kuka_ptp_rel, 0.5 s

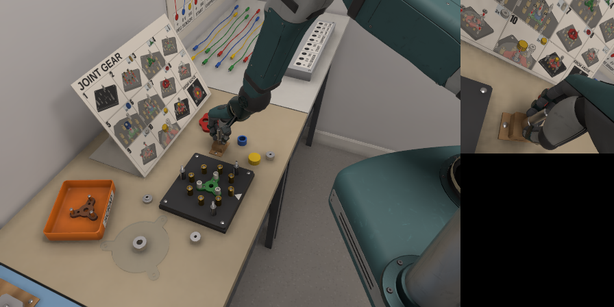R joints -31 66 95 -18 0, 555 317 41, 0 0 -100, 86 51 0, 11, tips 15 34 124, 24 61 125, 6 59 125. Torso joints 836. Base. Camera -177 401 733, 69 -11 -72, -15 -99 1

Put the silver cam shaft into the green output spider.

PTP_REL {A1 0.02, A2 -1.05, A3 0.76, A4 0.28, A5 -0.02}
GRIP(0.0)
SET_thumb({thumb_x -0.1, thumb_y 1.2, thumb_z -0.4})
SET_index({index_x -0.1, index_y -2.7, index_z -0.5})
SET_middle({middle_x -0.1, middle_y -1.4, middle_z -0.4})
